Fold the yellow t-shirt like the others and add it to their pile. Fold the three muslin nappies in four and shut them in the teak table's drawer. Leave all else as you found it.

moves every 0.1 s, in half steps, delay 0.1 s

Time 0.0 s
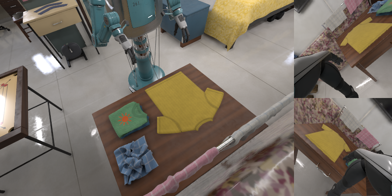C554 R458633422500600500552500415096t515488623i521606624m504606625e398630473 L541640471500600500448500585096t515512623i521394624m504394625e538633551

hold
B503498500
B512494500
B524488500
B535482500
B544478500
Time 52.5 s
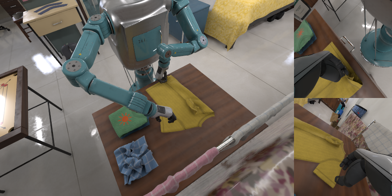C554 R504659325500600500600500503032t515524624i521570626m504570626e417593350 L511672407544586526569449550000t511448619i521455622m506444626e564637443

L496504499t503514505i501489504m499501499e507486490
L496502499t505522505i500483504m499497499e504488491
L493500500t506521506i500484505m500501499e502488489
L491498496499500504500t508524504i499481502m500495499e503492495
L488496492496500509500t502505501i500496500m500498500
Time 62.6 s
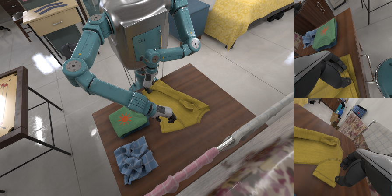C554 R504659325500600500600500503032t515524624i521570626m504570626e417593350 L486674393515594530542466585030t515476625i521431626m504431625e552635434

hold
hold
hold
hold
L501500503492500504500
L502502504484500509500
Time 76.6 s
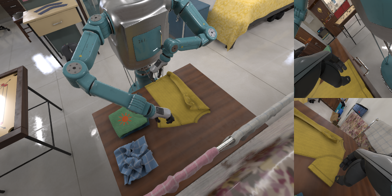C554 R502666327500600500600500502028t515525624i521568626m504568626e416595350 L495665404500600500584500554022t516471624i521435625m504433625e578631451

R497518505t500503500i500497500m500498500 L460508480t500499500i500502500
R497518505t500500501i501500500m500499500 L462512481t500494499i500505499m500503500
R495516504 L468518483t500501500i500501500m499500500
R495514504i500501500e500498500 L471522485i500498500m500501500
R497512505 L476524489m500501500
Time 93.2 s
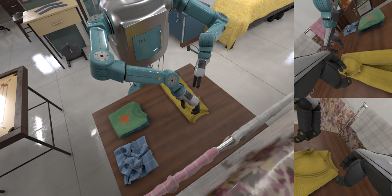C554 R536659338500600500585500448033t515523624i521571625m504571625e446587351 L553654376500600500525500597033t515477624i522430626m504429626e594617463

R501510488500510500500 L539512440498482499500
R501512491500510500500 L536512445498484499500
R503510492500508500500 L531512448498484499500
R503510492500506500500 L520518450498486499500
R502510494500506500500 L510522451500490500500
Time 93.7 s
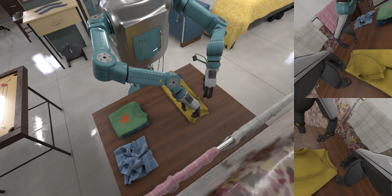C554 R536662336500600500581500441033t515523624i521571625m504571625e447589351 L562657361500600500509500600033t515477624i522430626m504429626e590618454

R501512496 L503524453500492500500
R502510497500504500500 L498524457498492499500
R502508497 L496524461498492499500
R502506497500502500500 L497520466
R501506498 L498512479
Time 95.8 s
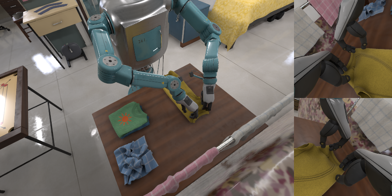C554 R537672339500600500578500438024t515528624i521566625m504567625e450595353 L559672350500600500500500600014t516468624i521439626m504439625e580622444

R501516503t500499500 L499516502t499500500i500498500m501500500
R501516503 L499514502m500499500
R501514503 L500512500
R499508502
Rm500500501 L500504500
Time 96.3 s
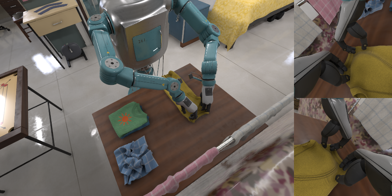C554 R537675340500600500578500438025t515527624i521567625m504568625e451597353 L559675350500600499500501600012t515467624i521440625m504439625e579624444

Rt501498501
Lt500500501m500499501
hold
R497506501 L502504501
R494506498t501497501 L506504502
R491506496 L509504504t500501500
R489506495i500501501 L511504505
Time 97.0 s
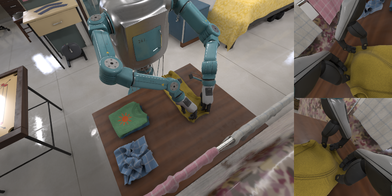C554 R537675340500600500578500438025t516527625i521567625m504567626e450597353 L560675350500600499501501600012t516466625i521439625m504439625e579624444

R486506493t499497500 L513504506
R484506491 L516504509t499502500
R484506491t498497500m499500500 L516504509
R484506491t498497500 L515504506t499502500
R484506491i500500499 L514504505
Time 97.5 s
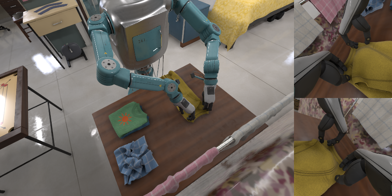C554 R534675339500600500578500438027t516526624i521568626m504567626e448597352 L562675352500600499501501600013t515467624i521439625m504439625e581624446

R486506493m500500499 L513504506i500500501
Rt500501500 L511504505
R495504497t500502500i500499500
Rt501505499i500498500 Lt500499500
Rt501510498i499494499m500497500
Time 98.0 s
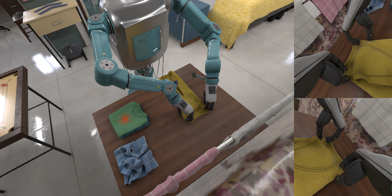C554 R532676338501600500578500438027t515525624i521568625m504567625e446597352 L564675352500600499501501600014t515468624i521439626m504439625e582624447

Rt501513497i499492498m500496499 Li500500499
Rt501509498
Rt500503500i500497500m500498500
Rt499498501i500501501
Rt499496501 Li500501500
Rm500499501
Rt500497501
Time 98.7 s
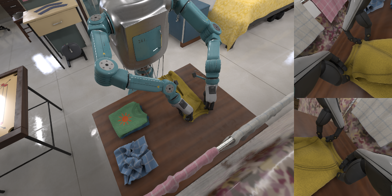C554 R532676337500600500578500438013t515534623i521561624m504564624e446597352 L564675352500600499501501600013t515467624i521439625m504439625e582624447

Ri500502501
Rt500498501 Li499501500
hold
R498502499 L502500501m500499500
R498496499m500499500 L502494501
R500490500 L502486501t500502500i500499499m500497500
R502484501t500498500i500502500m500501500 L500480500i500498499m500498500
R503482499t500496500i500504500m500504500 L499478497t500504500i500496500m500497500
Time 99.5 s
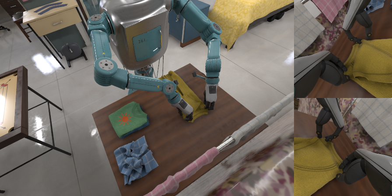C554 R531675337500600500578500438017t515531624i521563625m504563625e445597352 L564674353500600500500500600014t515468624i521440625m504438625e582623447

R503482499500502500500t500495500i500505500m500505500e504484498 L499482497500496500500
R506482499500504500500t500496500m500504500 L497484498500494500500t500505500i500495501m500496500
R508484498500506500500t500497500i500503500m500503500 L495486497500492500500
R508488496500508500500t500497500i500503500m500503500 L497490498500490500500t500504500i500496500m500496500
R508492496500508500500 L498494496500488500500t500503500i500496500m500497500
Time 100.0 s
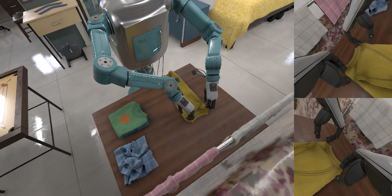C554 R533670337500600500577500436028t515526624i521568625m504568625e446593351 L564669352500600499497501600025t515473624i521433626m504433625e583622447

R507494497500506500500
L498500499500496500500
hold
hold
L500500500
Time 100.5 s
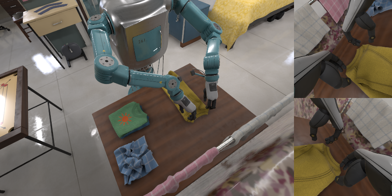C554 R534669336500600500574500432032t515524624i521571625m504570625e447593352 L563669351500600499491501600031t515476624i521430626m504430625e582622446

Ri500499500m500499500 Li500501500
R504506498 L498504496502500501500
R508510496502500501500t500501500 L496510492504500501500m500501500
R508516496502500504500 L495516489504500501500t500499500
R507520497502500504500 L495520489504500501500
R506524499 L497522493
R503524499 L498522496
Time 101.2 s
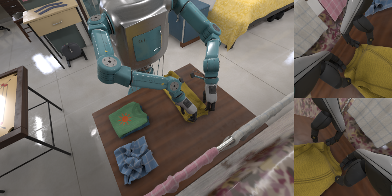C554 R535672336498600502574503432030t515524624i521570625m504570625e450595353 L562672350499600502490497600030t515476624i521430626m504431625e579623443

R500520500500500500500 L500522500
R500516500 L500518500
R500510500 L500512500
hold
Li501500500
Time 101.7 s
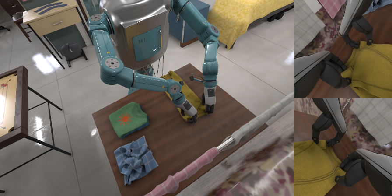C554 R536676336498600502574503432030t515524624i521569625m504569625e451598353 L562676349499600502490498600029t515475624i521431625m504431625e578624443

Ri501500500 Lm500499500
Rt501500500 Lt501500500
Rt501502500i500499500 Lt501497500i500501500m500501500
Rt501510498i500494499m500497499 Lt501492498i500504499m500503499
R499506502t502518495i499489497m500494498 L501506503t501487497i499507498m500504499
Rt502519494i499488497m500493498 Li500507498m500504499
Rt501514496 L501504503t501488497i500508498m500504499
R497502501t500507499i500495499m500497500 Lt501491497i500507499m500504499
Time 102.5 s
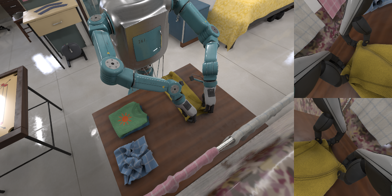C554 R535676336498600502574503432005t517541620i520558623m504563623e451598353 L562676349499600502491498600012t516464622i521438623m504435624e578624443

Rt500505499i500495499m500497500 L501502503t501490497i499507499m500504499
R497502501t500503499i500496499 L501502503t500494499m500503500
Rt499499501i500497500m500498501 L501502503t500499500i500502499
Rt499497502i500499501m500500501 Lt500501501i500501500m500501501
Rt499495502i500500501 Lt499503502i500500501
Lt499504502i500500501
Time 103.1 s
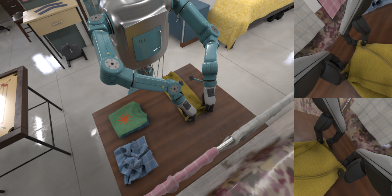C554 R535676336498600502574503432003t516541622i521558624m504560624e451598353 L562676350499600503491497600004t516460622i521441624m504439624e578624443

Rt499496502i500501501m500501501 Lt499504501i500499500m500499500
R497504501t499495502i501502501 L501504503t499505501i500498501m500499501
R496504502t499494502i501503501m500501501 Lt499506501i500497501m500499501
Rt499494502i500504501 L501504503
Rt499494501m500501500 Lt500504501
Rt500494501 Li501498501
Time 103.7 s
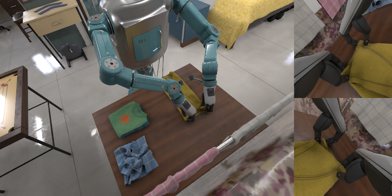C554 R535676336498600502574502432010t515535624i521560625m504561625e450598353 L562676350499600502491498600013t515467624i521440625m504438625e578624444

Rt500496501i500501500m500499500 Lt500500501i501499501m500501500
R497506501t500498500m501500500 L502504501t501494498i500502499m500502499
Rt501506499i500497499m500498500 L501504503t502485495i499507497m500505498
Rt501511497i500493498m500497499 Lt502482494i499510497m500506498
Rt502517495i500489497m500495498 Lt501486495i500509497m500505498
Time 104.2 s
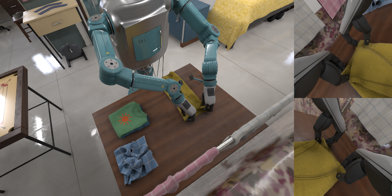C554 R535676337498600502574503433012t515534624i521561625m504561625e450598353 L562676351499600503491497600006t516462623i521442624m504441624e579625444

Rt501515495i499490497m500495498 Lt501488496i500509497
Rt501513495i499491497m500496498 Lt501487495i499510497m501504499
R497504501m500496499
Rt501514494i500490496 L501502503t501486494m500505498
R497504501i500489496 L501504503i500511496m500505498
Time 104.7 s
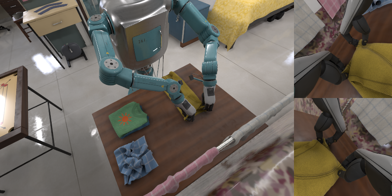C554 R535676337498600502574503433000t516542622i521556624m504557624e450598353 L562676351499600503491497600002t516460622i520443624m505443624e579625444

hold
Rt501513495i499490496
Ri499489496m501496499 Lt501485494
R497504501t501514495 Lm500505498
L499504502
R497504501i499488496m500495498 L501504503
R496506502t501515494 L501504503
hold
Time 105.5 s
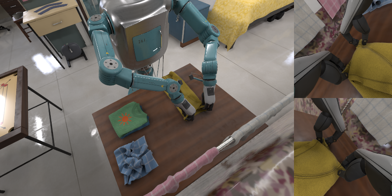C554 R534676337498600502574502432000t516542623i521556625m505556624e450598353 L562676351499600502490498600001t517459622i521443625m504444624e579625445

Ri499487495
hold
Rm500494498
hold
R497500501 L499498502e504492501
R497490501 L501490503
R496480502e498480496 L501478503
R498470503t502516493 L497468505i499512496
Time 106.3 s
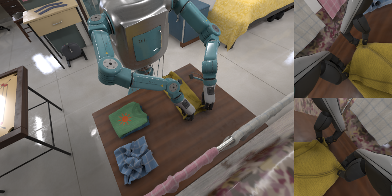C554 R534675337498600502574503432000t516542623i522556625m504556625e449597353 L562675352499600503490497600001t517459622i521443625m504444624e580624445

R495464507 L495462507
R494460508 L494462508
R493460510 L495460511t501484494m500505498
R494460513 L495458514
R493460517 L493460517i499512495
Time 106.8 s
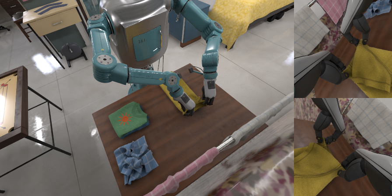C554 R532665340498600502574503432000t516542623i522556625m504556625e447591351 L561665354499600502490497600001t517460623i521443625m504445624e583621446

R491460520 L489462519
R488462521e488470496 L488462521
R487464523 L489464524
R487468525 L487468525
R487474525 L487472525
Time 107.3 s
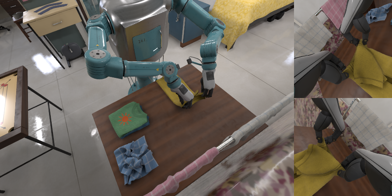C554 R530655345498600502574503432000t516542623i522556625m504556625e443584350 L558655360499600502490498600001t517459623i521443625m504445624e586618448

R489476524 L489476524
R488480521 L490482522
R491486516 L491488516
L497494508
L499498502
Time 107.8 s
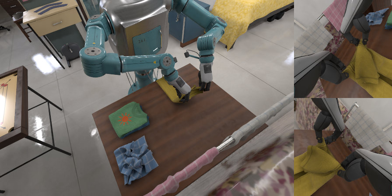C554 R527650351498600502574503432000t516542623i522556625m504556625e441581350 L555649365499600503490497600001t517459623i521443625m504445624e588617450

hold
hold
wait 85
B498500500
B490501500
B476502500
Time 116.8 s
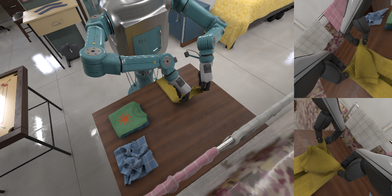C554 R527650351498600502574503432000t516542623i522556625m504556625e441581350 L555650365499600503490497600001t517459623i521443625m504445624e588617451

R498496503 B462504500
B451505500
B445505500
B445505499
B450505499
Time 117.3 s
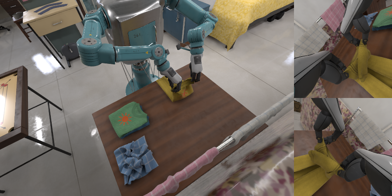C554 R518650370498600502574503432000t516542623i522556625m504556625e431581369 L546649385499600503490497600001t517459623i521443625m504445624e579617470

B459504500
B472502500
B487501500
hold
hold
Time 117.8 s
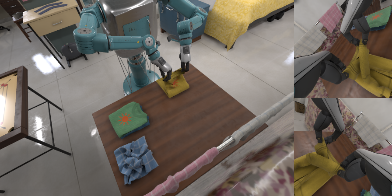C554 R509649388498600502573502432000t516542623i522556625m504556625e422581387 L537649403500600502491498600001t517459623i521443625m504445624e570617487

hold
hold
hold
hold
hold
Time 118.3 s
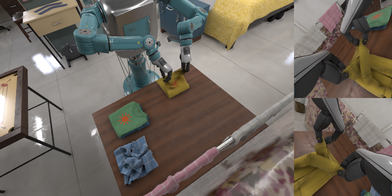C554 R509650387498600502573503432000t516542623i522556625m504556625e423581387 L537649402499600503491497600001t517459623i521443625m504445624e570617487

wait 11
R500510500497500498500 L500510500497500498500
R499522502495500497500 L499522502495500497500
R498530503493500495500 L498530503492500497500
R498532503492500494500 L498530503491500496500
R497532505490500493500 L497532505489500495500
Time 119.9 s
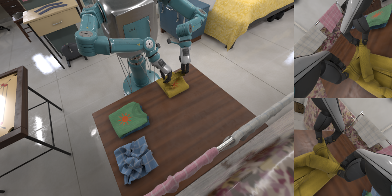C554 R509653387500600499574499432000t516542623i522556625m504556625e423584387 L537653402501600499491501600001t517459623i521443625m504445624e570619489

R495530507490500493500 L497530508490500493500
R495524507488500492500 L497526508488500492500
R494520508487500491500 L494522508486500493500
R494518513487500491500 L494518513486500493500i499513495
R493516514487500491500e501518503 L493514514487500491500
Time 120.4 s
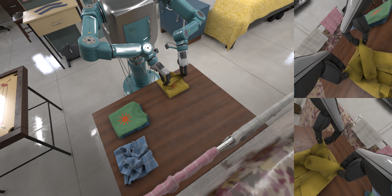C554 R508660389507599489573487433000t516542623i522556625m504556625e422591387 L536660403507599489491512599001t517459623i521443625m504445624e570625495

R491514516487500491500 L491514516487500491500
R491512516487500491500 L490512518487500491500
R490512518486500493500 L490512518487500491500
R489510519484500491500 L490512518485500490500
R489512519486500493500 L489512519487500491500
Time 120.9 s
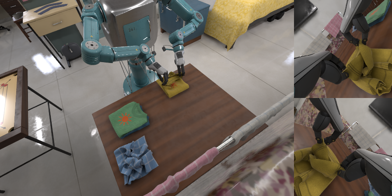C554 R507664392514596476572473436000t516542623i522556625m504556625e422596387 L534664407514596476492525597000t517459623i522443625m504445624e569630501

R490512518487500491500 L489512519486500493500
R491512516488500492500 L490512518487500494500
R490512515490500493500e507518505 L491512516490500493500t501484494
R490510515490500493500 L493510514490500493500e497510515
R490510515490500493500 L493510514490500493500m501506498
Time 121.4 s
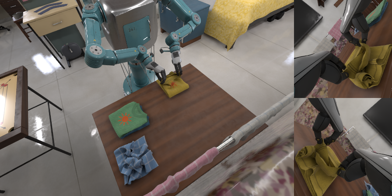C554 R504666397521591465569461439000t516542623i522556625m504556625e422603389 L532666411521591465495537593000t517459623i522442625m504444624e567635508

R493508514491500496500 L491508513492500494500
R495506511492500497500 L492506512493500495500
R498504506497500498500 Lt501484493
L499502502i499514494
hold
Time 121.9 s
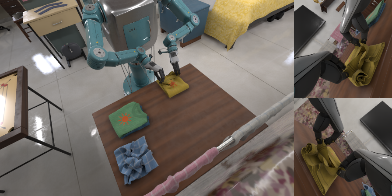C554 R503668400525588459568454443000t516542623i522556625m504556625e423607390 L531668414525588459496543590000t517459623i522442625m505445625e566637512

hold
hold
R498500499
R499500497 L501502498
R501500496 L502502497
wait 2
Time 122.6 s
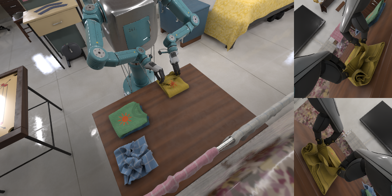C554 R503668399525588459568454442000t516542623i522556625m504556625e423607390 L531668414525588459496543590000t517458623i522442625m505445625e566637512

hold
R500506500 L500504500
R500512500 L502508501
R500514500 L502512501
R500512500 L503510499
R498508499 L501506498
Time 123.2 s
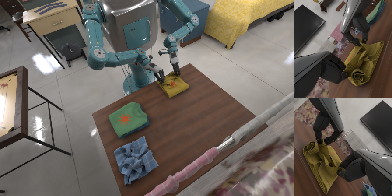C554 R503670399525588459568454442000t516542623i522556625m504556625e423608390 L531670414525588459496543590000t517458623i522442625m505445625e566638512

hold
L500502500
hold
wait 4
R501500498 Li498514495
Rt501511496i499491496m500497498 L500498500t500489496i498510496m500504498
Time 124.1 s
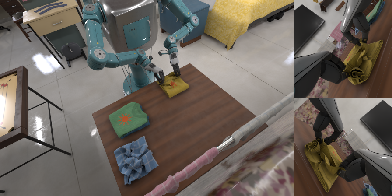C554 R503671399525588459568454442000t516542623i522556625m504556625e423608390 L531671414525588459496543590000t517458623i522442625m505445625e565638512

Rt500498500i499500499m500503500 Lt498501500i499502499m499497500
Rt499490501i500506500m500507500 L502498501t498509501i500496500m499493500
Rt499489502i500507501m500507501 Lt498511501i500495500
Rt499491501i500507501m500504501 Lt499509501i500495500m500496500
Rt500496500i500503500 Lt500504500i500498500
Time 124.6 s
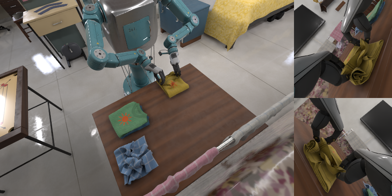C554 R503671399525588459568454442014t515533624i521562625m504562625e423608390 L531670414525588459496543590014t515467624i521438625m504438625e566638512

Rt500498500i500502500m500502500 Lt500502500i500498500m500498500
hold
Rt500498500 Lt500502500m500498500
R500498500503500502500 L498498499503500502500
R499498502508500506500i500501500 L498498499508500506500i500499500
R500500500515500510500e500478493 L500498500518500510500
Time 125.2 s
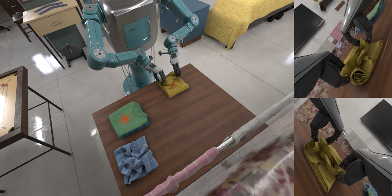C554 R503671399524589461568456442021t515529624i521564625m504565625e423608390 L531670414524589461496542591021t515471624i521436625m504435625e566638512

R500500500521500515500 L500500500523500513500
R501500503526500515500 L500500500525500517500
R499500504527500517500m500501500 L499500502525500517500
R498500503524500514500 L497498505523500516500
R498500503521500512500 L497498505521500512500
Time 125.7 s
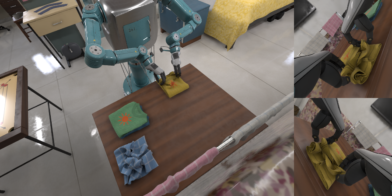C554 R502671400512597480572478435021t515529624i521565625m504565625e422602388 L530670415512597480492521597021t515471624i521435625m504435625e568634507

R495502507516500511500e502480497 L494498508516500511500e509482484
R495500511513500509500 L493500510515500510500
R491500516512500508500 L493500514512500508500
R489500519512500508500 L490500518513500506500
R489500519510500507500 L489500519511500505500
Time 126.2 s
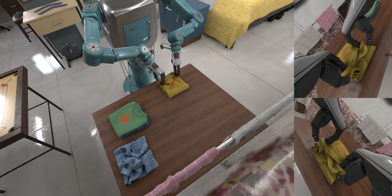C554 R500672403504600494574493433022t515529624i521565625m504566625e422598388 L528670418504600494491507599021t515471624i521435625m504435625e570630503

R490500518508500506500 L490500518508500506500
R493500514507500505500 L493498514507500505500
R494500508t500499500 L495498511m500499500
R498496503 L498494506
R497490501t500498500i500501500m500501500 L501490506t500502500i500499500m500499500
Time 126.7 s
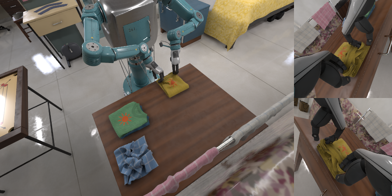C554 R498671407500600500574500432022t515528624i521565625m504566625e421598387 L526670422500600500491500600022t515471624i521435625m504434625e570630504

R498478499 L502480504m500499500
R497468498t500498500i500502500m500502500e495474497 L501472503t500503500i500498500m500498500
R495460497i500502500e492468494 L503464502
R495454497t501498500i500503500m500502500e489468495 L503460502t500502500i500497500m500497500
R495450494m500502500e485468494 L503456502m500498500
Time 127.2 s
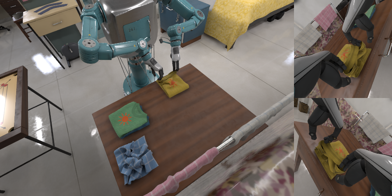C554 R497664407500600500574500432027t515526624i521567625m504568625e420593387 L527663423500600500491500600027t515474624i521433625m504432625e571627503

R496450495e486468495 L503454502
R497468498e492476497 L503472502
R498488499 L502490501
hold
hold
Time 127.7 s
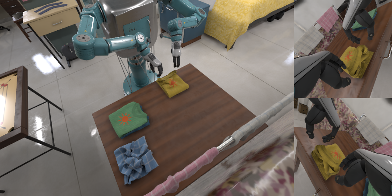C554 R496656406500600500574500432030t515525624i521569625m504569625e418587386 L527656424500600500491500600029t515475624i521431625m504431625e573624502

R500500500
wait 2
R510500490505502496500 L504500488498494506500
R520500478508504491500t500502500i500498500m500498500 L507500476498490511500t501496500i500503500m500502500
R528502470511506488500t500505499i500497499m500498499 L510502468497486515500t501499500i500502500
R529502469510508485500t500501500i500498500m500498500 L511502466494486515500t501495499i500503499
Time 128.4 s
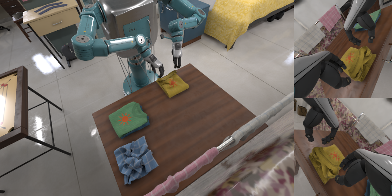C554 R499656403504600503572500431028t515526624i521568625m504568625e417587386 L528656420495600499486501599027t515473624i521432625m504432625e573625501

R533502467510508485500t500501500i500499500m500499500 L511502464493484514500t500499500i500501500m500502500
R534504465510508485500t500506499i500495499m500498499 L511504464491484516500t500497500i500503500
R534506465510508485500t500502500i500498500m500498500e497514501 L511506464493484517500t500501501i500500501m500502500
R530508467511508484500t500503500i500498500e497514501 L509508465493484517500t500499500i500501500
R528510470510506485500t500498501i500501501 L510508468493484514500t500491498i499506498m500504499
